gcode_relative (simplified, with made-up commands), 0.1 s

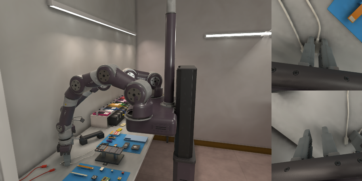R 549 48 872, 0 -1 -100, -83 55 0, 24. L 490 161 812, 0 0 -100, -45 89 0, 15. Base. Camera -128 921 1408, 26 -94 -20, -96 -26 -1

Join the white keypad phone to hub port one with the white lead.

T2 G91 G1 X0.0 Y0.0 Z0.0 A0.0 B0.0 C0.0 S0.4
